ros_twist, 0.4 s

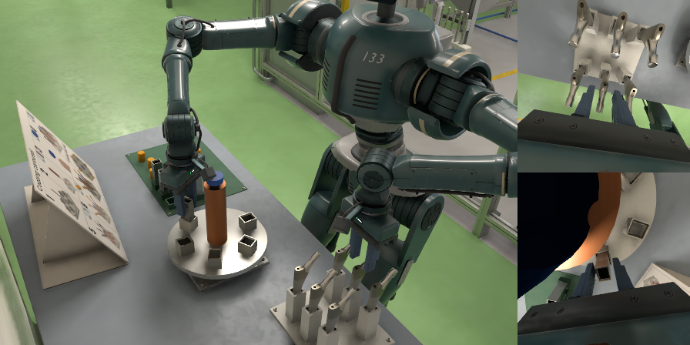R 488 -127 116, 0 0 -100, 92 40 0, 32. L 327 275 168, 1 0 -100, -11 -99 0, 33. Base. Camera 945 751 895, -50 -65 -57, -80 60 1

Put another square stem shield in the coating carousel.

right_twist: {linear: {x: -0.012, y: -0.051, z: 0.125}, angular: {x: 0.00, y: -0.01, z: 0.42}}
right_gripper: {position: 0.032}
left_twist: {linear: {x: 0.000, y: 0.000, z: 0.000}, angular: {x: 0.00, y: 0.00, z: 0.00}}
left_gripper: {position: 0.033}
cmd_vel: {linear: {x: 0.000, y: 0.000}, angular: {z: 0.000}}
